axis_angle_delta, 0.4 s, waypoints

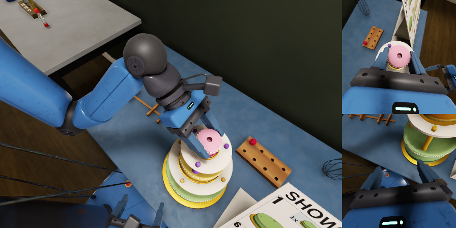R 227 -90 154, 42 57 -71, 81 -59 0, 94. L 430 -52 321, 34 -63 -70, -88 -47 0, 53. Base. Camera 302 -142 669, 20 47 -86, 91 -42 -2

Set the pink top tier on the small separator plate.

right position: 0.0 0.0 0.0
left position: 0.0 0.0 -0.6; rotation: -0.24 0.60 -0.76 0.6; gripper: 4.4
base: 0.0 0.0 0.0
